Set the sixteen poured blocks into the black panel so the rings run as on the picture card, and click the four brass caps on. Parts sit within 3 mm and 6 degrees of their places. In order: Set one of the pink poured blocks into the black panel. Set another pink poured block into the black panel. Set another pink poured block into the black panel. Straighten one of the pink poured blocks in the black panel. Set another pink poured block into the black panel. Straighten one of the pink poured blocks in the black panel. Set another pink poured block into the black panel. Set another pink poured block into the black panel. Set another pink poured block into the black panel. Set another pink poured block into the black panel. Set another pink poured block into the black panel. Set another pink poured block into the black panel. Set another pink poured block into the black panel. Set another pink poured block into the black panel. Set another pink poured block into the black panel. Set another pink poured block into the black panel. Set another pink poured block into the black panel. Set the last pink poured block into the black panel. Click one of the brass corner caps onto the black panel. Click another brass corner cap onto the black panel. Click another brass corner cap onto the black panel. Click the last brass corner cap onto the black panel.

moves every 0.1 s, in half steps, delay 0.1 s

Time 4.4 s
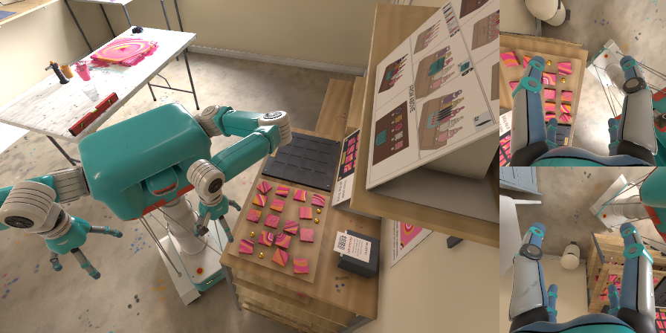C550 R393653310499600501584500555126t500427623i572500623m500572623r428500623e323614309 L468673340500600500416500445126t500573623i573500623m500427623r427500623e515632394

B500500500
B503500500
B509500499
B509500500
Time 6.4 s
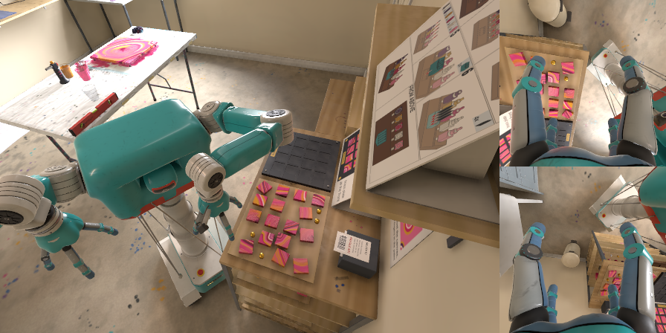C550 R394642308499600500583500555126t500427623i572500623m500572623r428500623e328614300 L470663337500600500416500445126t500573623i573500623m500427623r427500623e516627391

R498458501e511486485 L500458503e499468498
R500460503e512486486 L498462501e499470498
R500462503e512488486 L498462501e499472498
R498466501e514492485 L498466501e500474497
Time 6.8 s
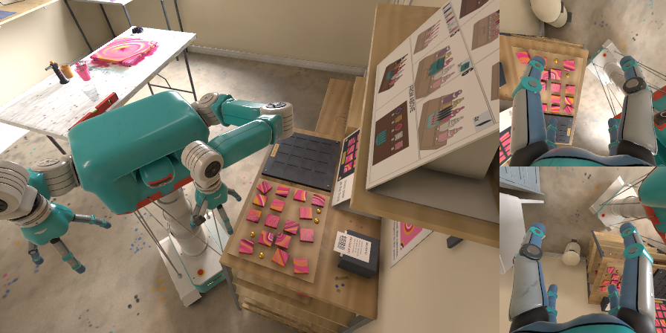C550 R394634308499600500583501555126t500427623i572500623m500572623r428500623e330611297 L470654338500600500416500445126t500573623i573500623m500427623r427500623e516620391

R500476500e510498483 L498478501e503480498
R500490500502500499500e508506487 Le503494498
R498498501
hold
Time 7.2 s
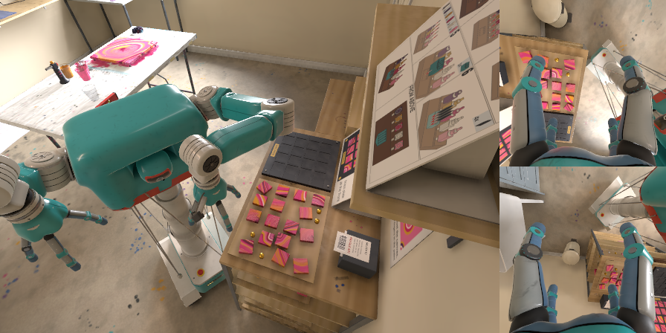C550 R394631307499600501584500555126t500427623i572500623m500572623r428500623e332611294 L470652337500600500416500445126t500573623i573500623m500427623r427500623e516617390

hold
L500494503
hold
Le497474510
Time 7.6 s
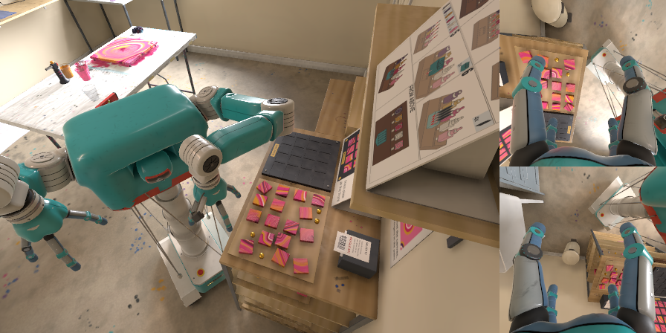C550 R394631307499600501583500555126t500427623i572500623m500572623r428500623e332611294 L470651337500600500416500445126t500573623i573500623m500427623r427500623e516617390

Le495456516
Le491450519
L498496501e489450518
Le489460515
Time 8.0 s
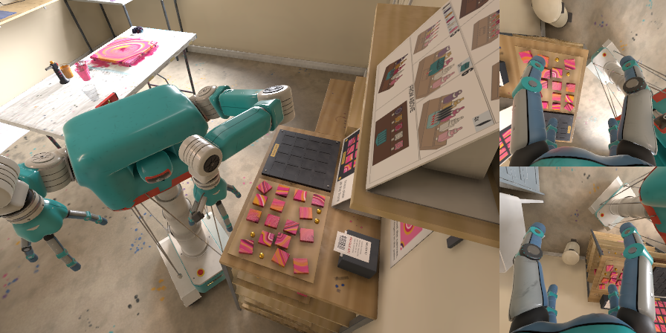C550 R394631307499600501583500555126t500427623i572500623m500572623r428500623e332611294 L470652338501600500416500445126t500573623i573500623m500427623r427500623e515610393

hold
hold
hold
L501504502500502500500t500492500i491500500m500509500r509500500
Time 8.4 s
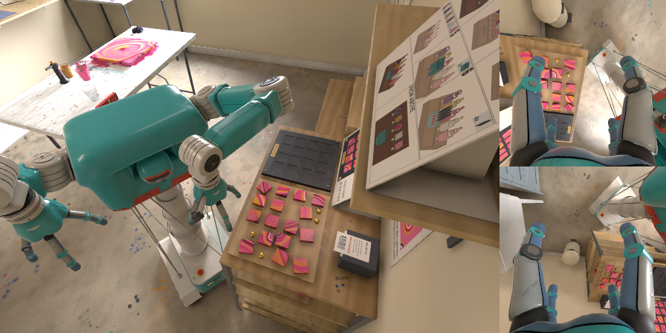C550 R394631307499600501583500555126t500427623i572500623m500572623r428500623e332611294 L470651337500600500416500445126t500573623i573500623m500427623r427500623e513605395

L504516502500506500500t500488500i488500500m500512500r512500500
L510546503500514500500t500489500i489500500m500511500r511500500
L518576504500524500500t500491499i490500499m500510499r510500499
L525604504500532500500t500494500i489500500m500511500r511500500e528552501
